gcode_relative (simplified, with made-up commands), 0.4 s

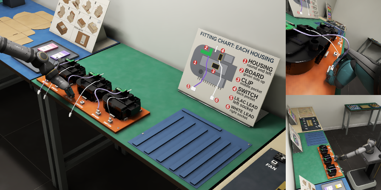R 575 -21 21, 35 -8 -93, -11 -99 5, 5, tips 15 26 90, 15 49 92, 5 38 53. Base. Camera -293 -1432 1079, 57 61 -55, 73 -69 -1

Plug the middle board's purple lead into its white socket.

G91 G1 X0.0 Y0.5 Z5.5 A0.0 B0.0 C0.0 S6.8
M100 (thumb) -3.2 -26.1 14.9
M100 (index) -5.4 22.8 17.2
